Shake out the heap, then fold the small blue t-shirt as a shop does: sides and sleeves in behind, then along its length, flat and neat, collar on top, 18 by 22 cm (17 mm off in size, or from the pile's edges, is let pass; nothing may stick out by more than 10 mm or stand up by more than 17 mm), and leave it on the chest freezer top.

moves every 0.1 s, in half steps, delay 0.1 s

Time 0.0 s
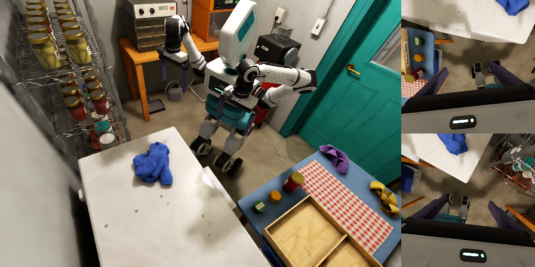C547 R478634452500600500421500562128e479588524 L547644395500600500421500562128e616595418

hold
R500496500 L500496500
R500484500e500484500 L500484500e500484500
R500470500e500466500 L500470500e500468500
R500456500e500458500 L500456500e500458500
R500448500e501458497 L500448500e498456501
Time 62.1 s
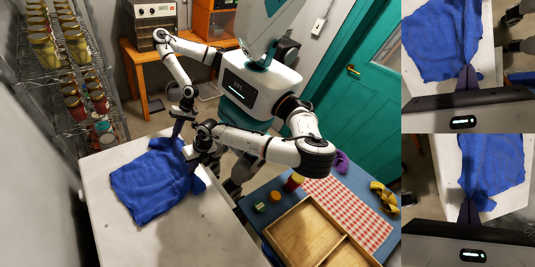C547 R480690412471589465412460473003e460594488 L505676355483599500585515550002e576587315

hold
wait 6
L505500503503500495500
L512502505507500489500
L514502506509500482500
L517504507512500479500
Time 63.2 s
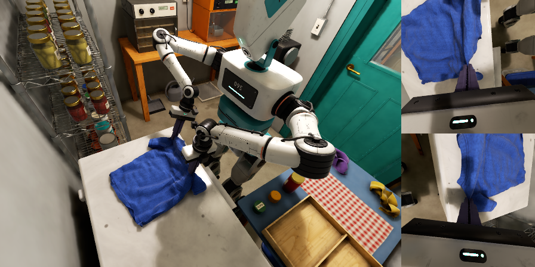C547 R480690412471589465412460473003e460594488 L506676355487599502586510550002e576587315

L517506507514502479500
L514508506514502479500
L510512505514500477500
L507514502514498477500
L505514503514500479500
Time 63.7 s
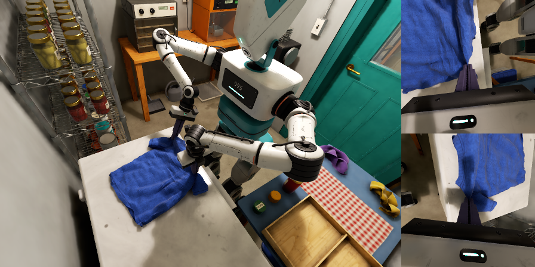C547 R481690412471589465412460473003e460594488 L510678357507599515586487550002e571592316

L503516501512500479500e470520512
L503518501512500479500e465522515
L500520500512500479500
L497528497512500477500
L492532494512500477500
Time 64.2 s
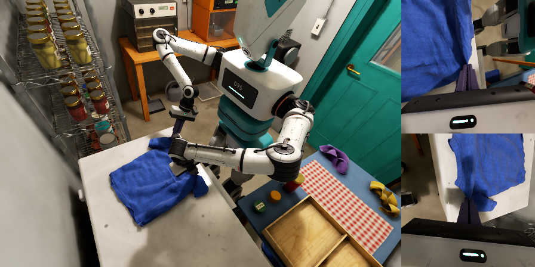C547 R480690412471589465412460473003e460595488 L511683357526592527580463547002e562599319

L485542492510500480500
L479546488510500484500
L480540490509498489500
L485528492506498492527
L492516496501500496500
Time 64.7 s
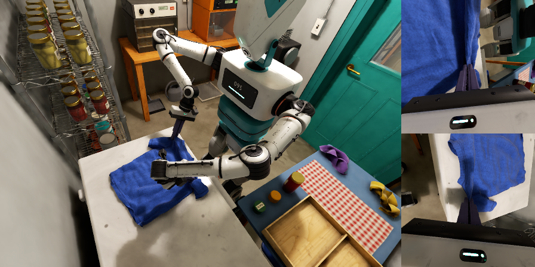C547 R480690412471589465412460473003e460594488 L507693355542583538572445542002e550613328

hold
hold
hold
hold
hold
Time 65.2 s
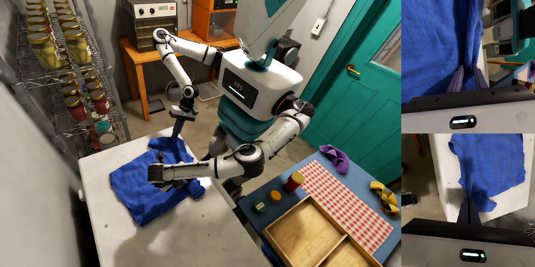C547 R481690412471589465412460473003e460594488 L506695355544582538571443541029e548615330

hold
L499502496500500500503
L494492494497500505500
L489480491495500510505
Re500498500 L486464488490500516500e519454479
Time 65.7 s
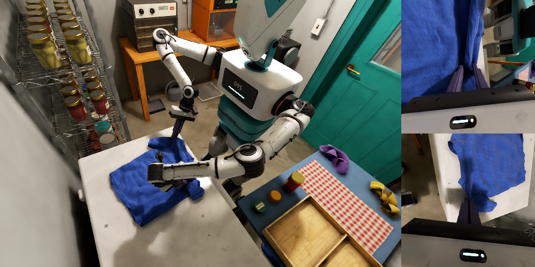C547 R480690412471589465412460473003e460595488 L505693354542583537572445542030e548615330

L486452488487500519500e526444475
L489450493486500521500e535440472
L497458497486500523500
L504462499486502523500
L509464501486504523500
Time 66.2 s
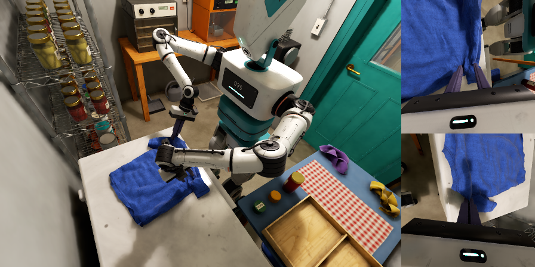C547 R480690412471589465412460473003e460594488 L503682352525593526581466547034e556601323

L513466507487504525500
L519470509487504525503
L525476511486506523500e551460484
L530482514488506521500
L528488514490504516500
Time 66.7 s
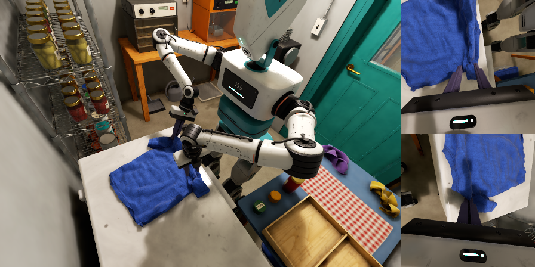C547 R481690412471589465412460473003e460594488 L508674354503599512588492546037e571589316

L523492512493504513500
L513498508
hold
hold
L500500500500500500500
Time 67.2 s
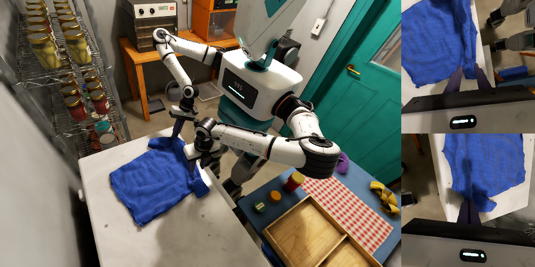C547 R480690412471589465412460473003e460594488 L511672356495600507589501545037e578586315

hold
hold
L502504508498502501500
L507512517496506499497
L513520527494508500500
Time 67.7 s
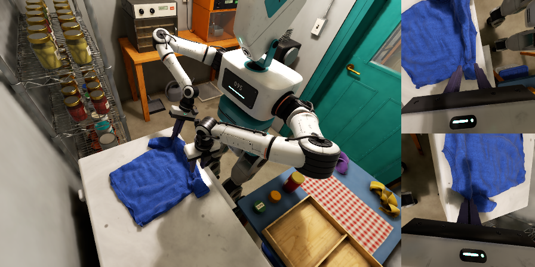C547 R480690412471589465412460473003e460594488 L512673357495600506590502544037e577586315

L515526533492510501500
L513530536490510501500
L513534534492510501497e466494519
L510536531494510502500
L507540527494508502500
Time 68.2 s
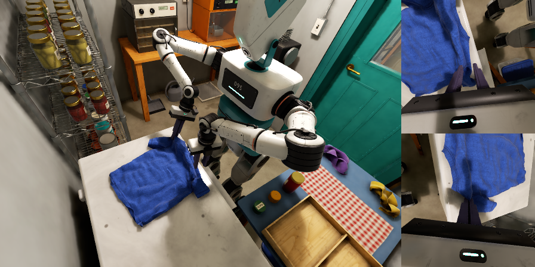C547 R480690412471589465412460473003e460594488 L515681366495600499594505535031e570585318

L503544522496504501500
L500548515498502501500
L497550509
L496548508
L497538505
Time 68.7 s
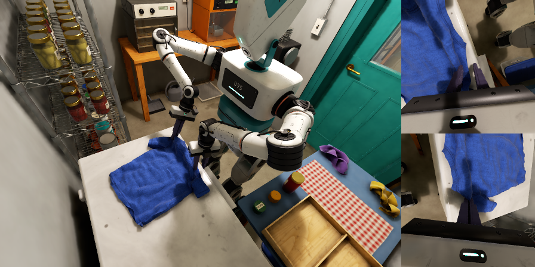C547 R480690412471589465412460473003e460594488 L516694371494600496595507532031e562590321

L497528503500500500500
L498514501
hold
hold
L500500500500500500493
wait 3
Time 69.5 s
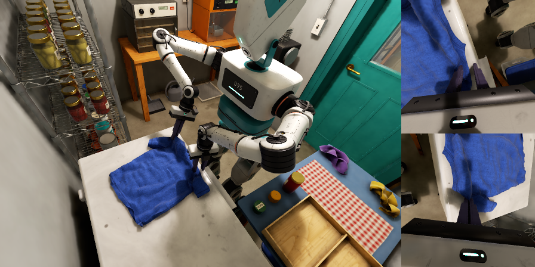C547 R480690412471589465412460473003e460594488 L515699371494600496595507532031e559594322

hold
hold
L502500499500500500494
hold
hold
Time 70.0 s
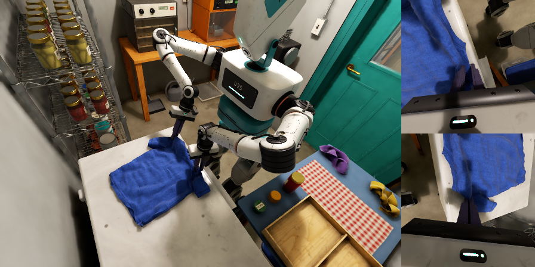C547 R480690412471589465412460473003e460594488 L515699371494600496595507531018e559594322

hold
L500502500500500500492
hold
hold
L500500500
L500500500500500500495
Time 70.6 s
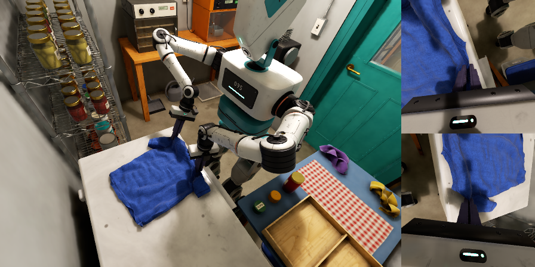C547 R480690412471589465412460473003e460594488 L515699371494600496595507532010e559594322

L500500500500500500495
hold
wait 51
R497488499502500499500 L498484492499496503500e506484500
R494476494502502499500 L493466483499492509500e524472490
R490460488501504502500 L487444473498488513500e538464486
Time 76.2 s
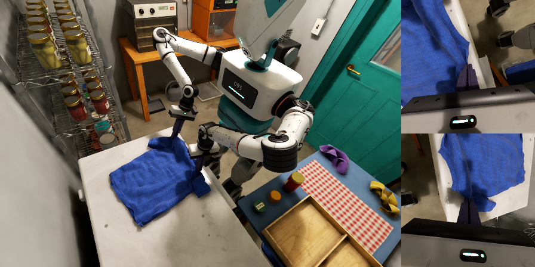C547 R480689411471589465412461473003e460593488 L515696370492600496594509533003e560593322

R487450485501504502500 L483430467499486517500e551460482
R482444483501504502500 L478422465498488520500
R479440481501504502500 L475422466495490518500
R476436478499506504500 L472422465493492519500
R474436477498506507500 L468422466494494521500
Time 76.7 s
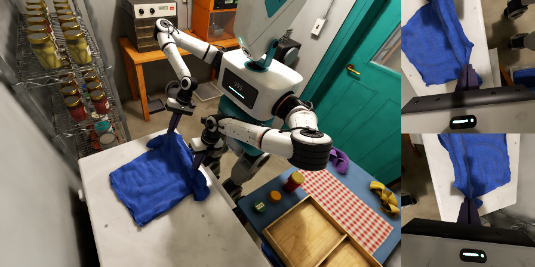C547 R476674407468589467412459476003e463584488 L509677361476597491587525543003e573583318

R471434476494506508500 L466424467494494521500e536470501
R467432475492504509500 L463426468492496521500
R462428474490504509500 L459426469491496519500
R462428474489506512500e515472508 L457426470491496519500
R462428472489506512500e516472503 L456424468492496521500
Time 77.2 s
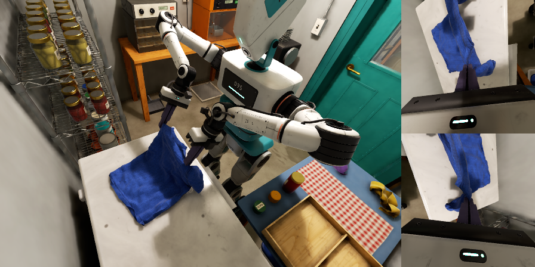C547 R467655400459583463414451484003e466577490 L499656352459590484578544544003e583576317

R461428470489506512500e512478505 L456426468490496520500
R459426471489504512500e512482505 L455426470490496520500
R459428471489504512500e511482503 L455426470491496518500
R460428473489504512500e511484501 L457426470493496517500
R459426471489504512500e510484499 L457426470493496517500
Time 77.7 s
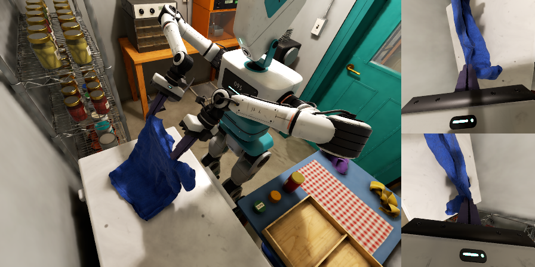C547 R456635392449575457420441493003e470570491 L487635343444579475567561542003e587571319

R457428472489504512500 L457428470492498515500
R457428472489502512500 L455426470490498516500
R455428472490502514500 L455426470490498516500e497484511
R455428472490502514500 L455428472490500516500e495482512
R455428472489502512500 L455428470492500515500e493486511
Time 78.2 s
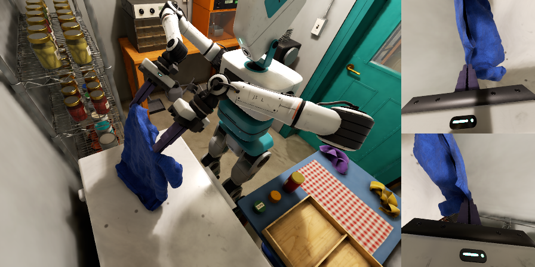C547 R445616384440564452427432501003e472567491 L475615335434568468557573538003e586567321

R455428470489502512500 L453428471492500515500
R453428471488502514500 L454430473490500514500
R451426471488502514500 L455430472490500514500
R452428473490502514500 L454428473492502513500
R454432473490500514500 L454432475491502511500e482490516
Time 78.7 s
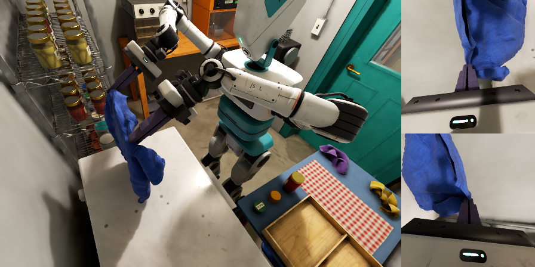C547 R432596376433552447435425509003e473564487 L463596327426557463547582532003e583565324

R461444477491500511500e507492487 L464446478492500509500
R472460486492500509500e512486490 L474460485494500508500
R487478493e510488497 L487480492
R497492497 L497494497
hold
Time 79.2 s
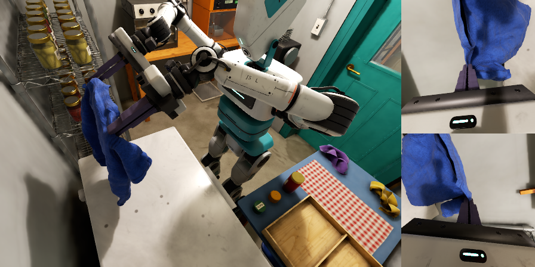C547 R424585372429544444440421514003e475562484 L455585323423550461542586527003e578563328

L500500500498500501500
L500500500
hold
hold
hold
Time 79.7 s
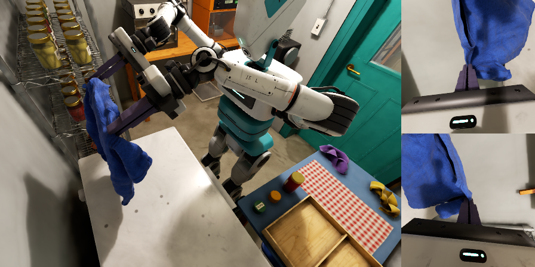C547 R424585371429544444440421514003e475562484 L455585323423550461542587527003e578563328

hold
hold
R492568494 L492568494
R484626490 L486624490
R486600490 L486600490e490528482
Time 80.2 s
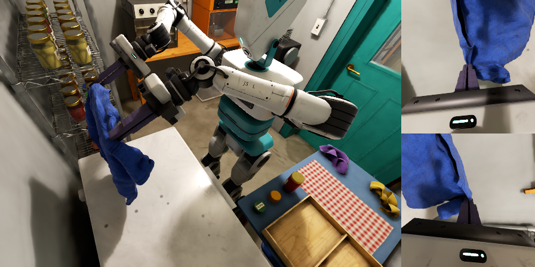C547 R424594371429544445440421514003e474563483 L455594323423550461542587527003e578565326

L495532497
R506484506 L506484506
R506470505 L506470506
R501468502 L503468501
R503468501 L502468499
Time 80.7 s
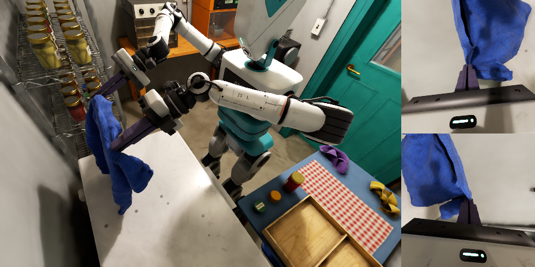C547 R423598370429544444440421514003e471566483 L454598322423550461542587527003e577567324

R505466503 L503464501
R505464503 L503466503
R503466501 L503468503
R503468501 L504466501
R503466501 L504466501e506486511
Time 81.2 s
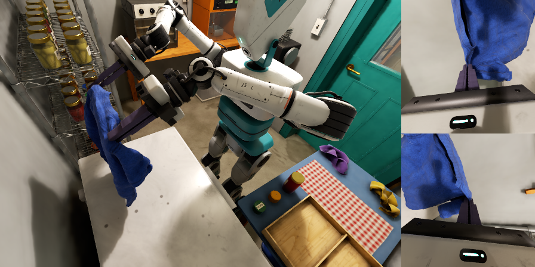C547 R423589371429544444440421514003e473564483 L454589323423550461542587527003e578565326

R504466501e525470500 L503466501
R508472498500498500500e551442496 L503466503
R508472498e593410487 L504466501
R500472506500502500500e590422486 L504476501
Re548464493
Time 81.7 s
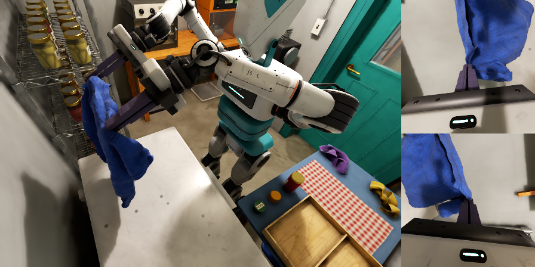C547 R425581371429543444441421513003e485551482 L455580323423550461542587527003e578562329

R490550501e477518499 L493550498
R483636493e425560496 L482634491
R484642488e432560492 L482644489
R493574492 L492576494
R505486503 L505486503
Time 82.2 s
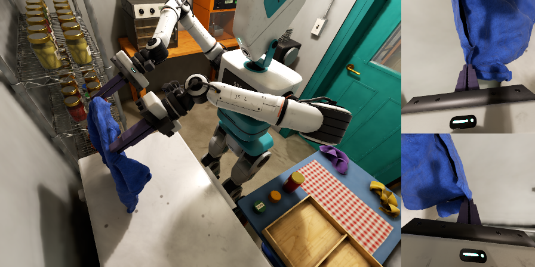C547 R422603370429544445440421514003e481556480 L452603321423550461542586527003e577567325

R511422509 L511422507
R508418506 L508420506
R503460503 L505460503
R499492498
hold
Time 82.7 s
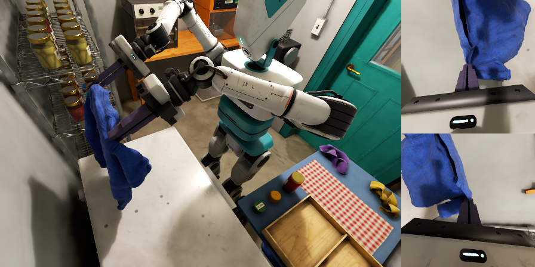C547 R423590371429544445440421514003e483553482 L454590323423550461542587527003e578565326

hold
hold
hold
hold
L500500500
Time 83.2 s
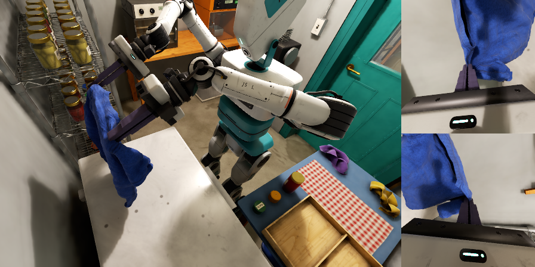C547 R423590371429544445440421514003e483553482 L454590323423550461542587527003e578565326

hold
hold
hold
hold
hold
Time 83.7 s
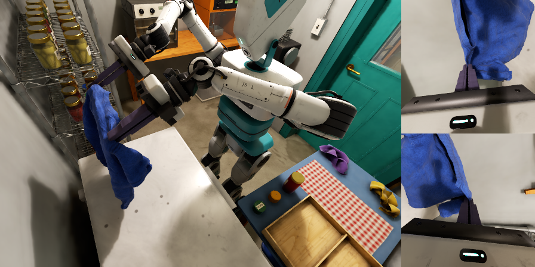C547 R423590371429544445440421514003e483553482 L454590323423550461542587527003e578565326

hold
hold
hold
hold
hold
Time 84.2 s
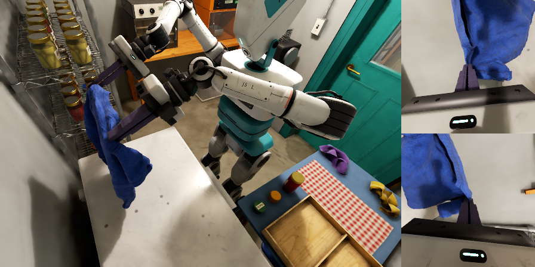C547 R423590371429544445440421514003e483553482 L454590323423550461542587527003e578565326

hold
hold
hold
hold
hold
hold
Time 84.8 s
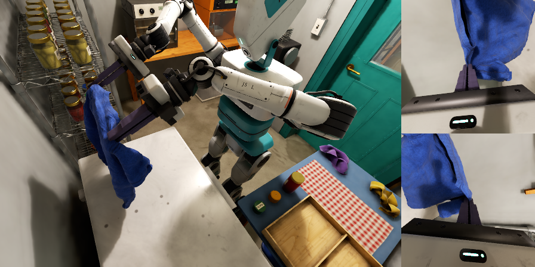C547 R423590371429544445440421514003e483553482 L454590323423550461542587527003e578565326

hold
hold
hold
R497500499 L497500499
R485500492497500505500 L486500488499500503500
R471502480495500510500 L472500477496500508500
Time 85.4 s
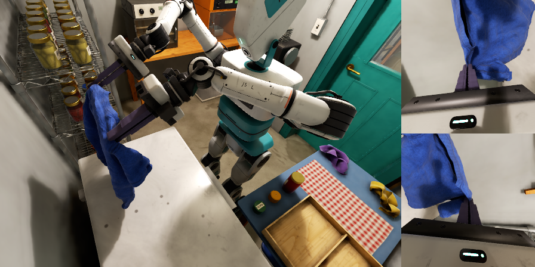C547 R423590370429543444441421514003e483553482 L454590322422550461542587527003e578565326

R452504467492498515500 L453504465493500511500e477512501
R437506459489498518500 L441506454492500513500e468516504
R432508457491498518500 L434508452492500513500
R432510457493498517500 L434510452492500513500
R434512458497500516500 L435514454492500513500
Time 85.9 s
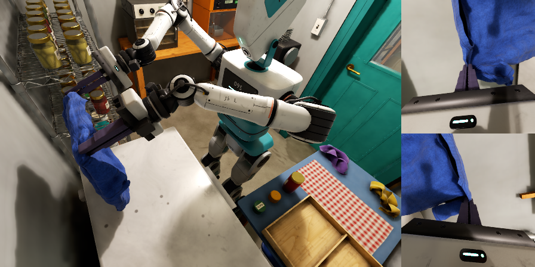C547 R408591361425529441452414519003e478559474 L439591311418539458533592521003e570569327

R434516458498500513500 L436516455493500511500
R435522460500500513500 L436522457495500510500
R440530464503498510500 L442530462495500510500e453538517
R456544474504498507500 L458544473e464534513
R480552490506498505500 L481552487497500503500e481530500
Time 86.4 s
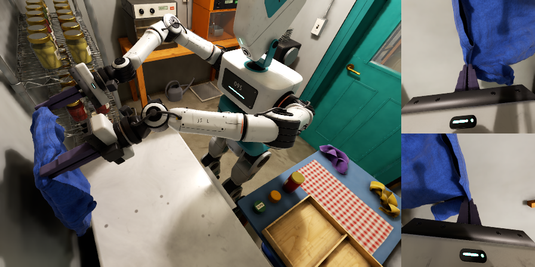C547 R391598350423521440461410518003e473571459 L423598300415529457525596516003e557580330

R516552510507498502500 L515550508500498500500e515512483
R545544530506500498500 L546544527503500497500
R561536539505500496500 L562536537503500495500
R561536541507500496500 L563536539504500492500
R558540538506500494500 L560542538504500492500
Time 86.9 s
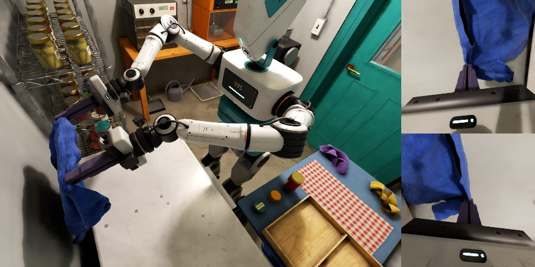C547 R400610355423525441461409513003e470573463 L431611305415531457527595517003e561583325

R558542538506500494500 L560544538504500492500
R560542538508500493500e505482528 L562542537504498492500e534492483
R560542538508500493500e508482525 L562540537506498492500
R558542538508500491500 L560542538506500492500
R560542538508498491500 L560544538505500490500
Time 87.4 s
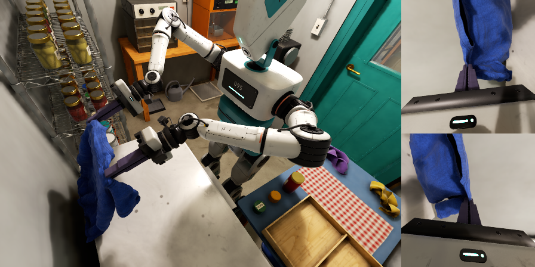C547 R416622366425533442456411507003e471569472 L448622316418539458532592521003e572582319

R560542538508498491500 L560542538505500490500
R560542538508500491500e489510526 L560542538505500490500e524498490
R558544538509500489500e488514523 L560544536505500490500e520498491
R556548537509500489500 L558546536505500490500e518502492
R557548534509500489500 L557550534505498490500e516506491
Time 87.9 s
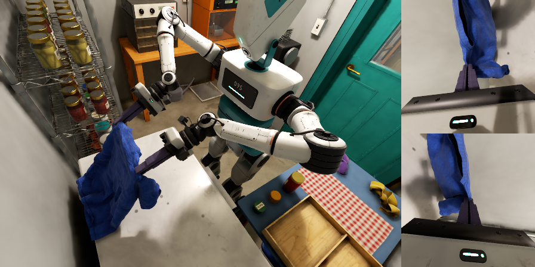C547 R432634376429543444448415500003e470569479 L464634326421547461540588525003e579582315

R557548534509500489500 L557550534507498489500e511504494
R555550535507500487500 L557550534507500489500
R555552535508500487500 L555552535507500489500
R555554535508500487500 L555556533507500487500
R555556533508500487500 L553556534507500487500
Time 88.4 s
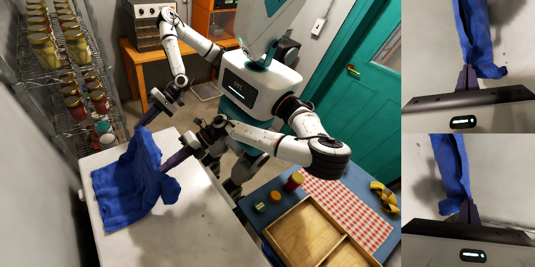C547 R448647386435555448439421493003e469570481 L479647336426556464548582531003e582585313

R553558534510500484500 L553558534508500487500
R552558532510500484500 L552558532508500487500e499512496
R550560530510500484500 L550560530508500485500e493510498
R548564531512500484500e479540494 L547562529508500485500e492516501
R545566530512498484500e478546497 L547566529508500487500e491522499
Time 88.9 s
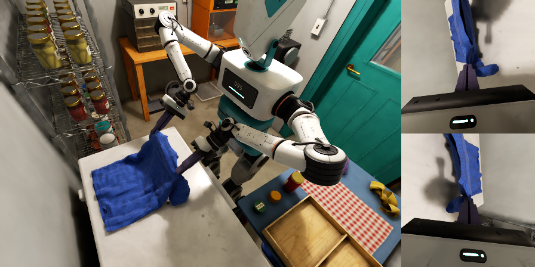C547 R462663395443567453429431487003e467574479 L494663345433568468557574536003e582589312

R545566528512498484500e486536490 L545568528508500487500
R544566526512498484500 L544568526510500484500
R545570528514498483500 L542568527511500482500
R543570528517496480500 L543568528512500479500
R542566527517494480500 L542566527514500477500
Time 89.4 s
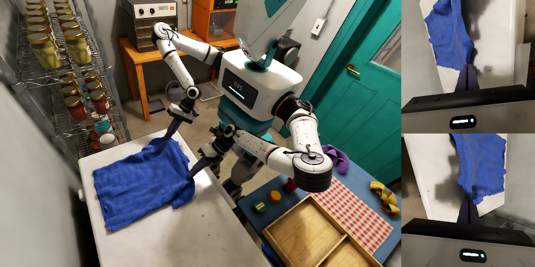C547 R474682403455581461419445478003e463584475 L506682353444579475567561543003e579596311

R534550521514494483500 L534550521512500479500
R523532514511496488500 L523532514510500484500
R511516507506498492500 L511516507505500490500
hold
L500500500
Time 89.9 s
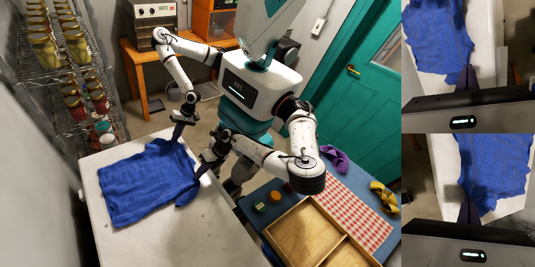C547 R480692407467589468415457470003e462588473 L512692357456588482575547547003e577600311

hold
hold
hold
R503508503 L503506501e496498501
R506514506e494522500 L507514502
R506518506e492532502 L508518504
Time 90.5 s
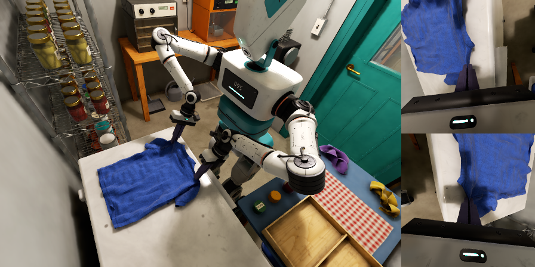C547 R481693407467589468415457470003e462589474 L512693357456588482575547547003e577600311

R506516505500500500523e493530504 L508516504500500500523
R503510503e495518504 L506510500
Re499506503
L500500500
hold
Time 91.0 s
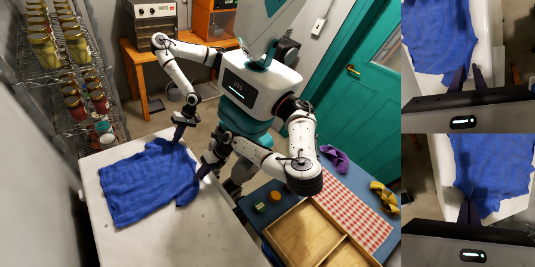C547 R482696408466589468415457470003e460595474 L514696357456588482575547547026e577602311

hold
hold
hold
hold
hold
R501498502502500499503 L501498502502500499503
